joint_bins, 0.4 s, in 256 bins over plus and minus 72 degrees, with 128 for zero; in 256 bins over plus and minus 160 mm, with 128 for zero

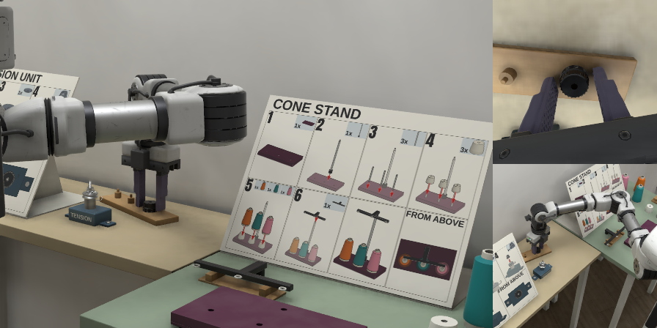R joints 42 93 -92 103 -88 87 -121, 738 80 29, 1 0 -100, 4 -100 0, 39. Torso joints 534. Camera -497 -917 479, 83 52 -23, 54 -84 4

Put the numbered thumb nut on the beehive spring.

128 128 128 128 128 128 128 39 128
